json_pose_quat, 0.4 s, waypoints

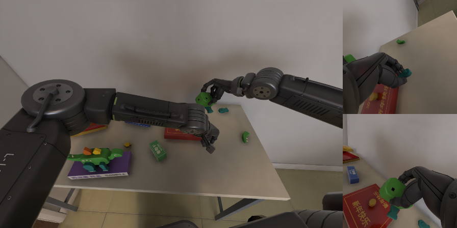R 509 -249 189, 22 42 -88, 95 12 29, 43, tips 12 8 104, 20 64 105, 5 65 105, -8 29 84, -19 36 84. L 369 -212 73, 0 4 -100, -35 94 4, 10, tips 13 -27 104, 20 -50 105, 5 -49 105, -9 -35 47, -18 -35 43. Base. Camera 134 -21 497, 70 -15 -70, -21 -98 0
{"right": {"position": [0.509, -0.249, 0.189], "rotation": [0.052, -0.618, -0.747, -0.239], "gripper": 0.043, "thumb": [0.012, 0.008, 0.104], "index": [0.020, 0.064, 0.105], "middle": [0.005, 0.065, 0.105], "ring": [-0.008, 0.029, 0.084], "little": [-0.019, 0.036, 0.084]}, "left": {"position": [0.369, -0.212, 0.073], "rotation": [0.003, -0.178, 0.984, 0.020], "gripper": 0.010, "thumb": [0.013, -0.027, 0.104], "index": [0.020, -0.050, 0.105], "middle": [0.005, -0.049, 0.105], "ring": [-0.009, -0.035, 0.047], "little": [-0.018, -0.035, 0.043]}, "base": [0.000, 0.000, 0.000]}

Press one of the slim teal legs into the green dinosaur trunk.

{"right": {"position": [0.509, -0.249, 0.190], "gripper": 0.029, "thumb": [0.016, 0.052, 0.090], "index": [0.018, 0.042, 0.099], "middle": [0.004, 0.043, 0.097], "little": [-0.018, 0.036, 0.084]}, "left": {"position": [0.348, -0.236, 0.024], "rotation": [0.000, -0.129, 0.992, 0.001], "gripper": 0.000, "thumb": [0.014, -0.036, 0.101], "index": [0.019, -0.045, 0.104], "middle": [0.005, -0.046, 0.103]}}
